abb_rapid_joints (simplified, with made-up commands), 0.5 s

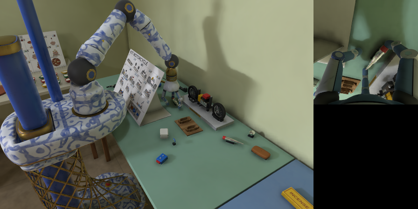R joints -29 51 -33 107 46 36 -20, 508 30 22, 0 0 -100, 98 -22 0, 76, tips 0 -19 146, 50 29 147, -54 29 147. Torso joints 573. Base. Camera -48 -833 674, 40 74 -54, 87 -49 -3
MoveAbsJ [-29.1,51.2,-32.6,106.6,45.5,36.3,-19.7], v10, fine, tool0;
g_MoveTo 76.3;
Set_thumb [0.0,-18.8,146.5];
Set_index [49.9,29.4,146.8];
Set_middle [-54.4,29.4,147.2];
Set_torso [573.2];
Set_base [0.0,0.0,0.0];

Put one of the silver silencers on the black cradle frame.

MoveAbsJ [-27.7,47.1,-37.2,102.9,40.4,43.3,-23.0], v150, fine, tool0;
g_MoveTo 61.2;
Set_index [43.3,28.4,147.0];
Set_middle [-49.9,29.1,147.5];
Set_base [0.1,0.0,0.0];
